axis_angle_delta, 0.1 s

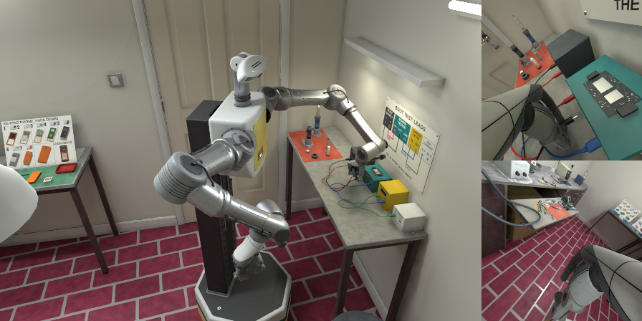R 205 -499 980, 14 8 -99, -77 -61 -16, 11, tips 17 31 122, 18 70 124, 7 47 80, -11 43 71. L 560 323 841, 9 -13 -99, 45 -88 16, 0, tips 19 -44 122, 19 -63 123, 7 -49 68, -11 -46 60. Base. Camera 416 -1202 1894, -26 81 -53, 96 27 -5

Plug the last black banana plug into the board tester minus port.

right rotation: -1.00 0.06 -0.03 0.1; gripper: 1.1; thumb: 0.0 0.0 0.0; index: 0.0 0.0 0.0; middle: 0.0 0.0 0.0; ring: 0.0 0.0 0.0
left position: 0.3 0.1 0.0; thumb: 0.2 -1.9 -0.9; index: 0.4 1.9 -1.0; middle: 0.0 0.0 0.0; ring: 0.0 0.0 0.0
base: 0.0 0.0 0.0
